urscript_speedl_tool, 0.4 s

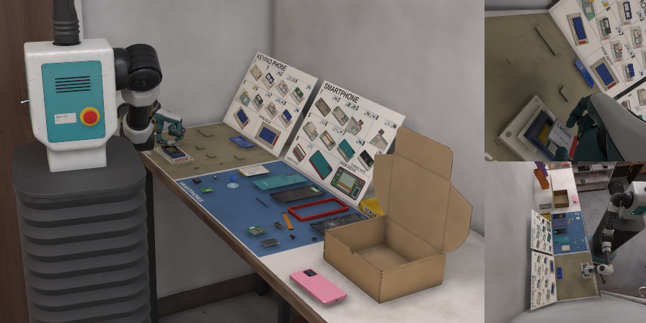R -231 915 2395, 14 97 -21, 84 -1 54, 18, tips 17 24 107, 17 68 108, 6 45 63, -10 42 56, -22 42 51. Base. Camera 956, 0 38 93, 100 -1 0

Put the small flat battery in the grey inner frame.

speedl(in_tool([0.007, -0.001, 0.012, 0.00, 0.00, -0.01]), a=5)
rq_move(249)
set_thumb([0.000, 0.000, 0.000])
set_index([0.000, 0.000, 0.000])
set_middle([0.000, 0.000, 0.000])
set_ring([0.000, 0.000, 0.000])
set_little([0.000, 0.000, 0.000])
set_base([0.000, 0.000, 0.000])
